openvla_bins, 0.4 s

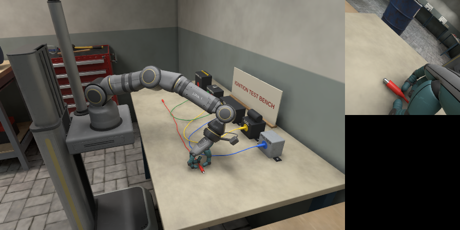R 100 191 772, 7 93 37, -96 16 -22, 10, tips 15 23 90, 15 55 91, 5 36 62. Base. Camera 535, -3 -88 -47

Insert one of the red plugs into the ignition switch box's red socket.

128 128 128 128 122 125 9 127 132 127 128 124 128 128 128 128 128 128 128
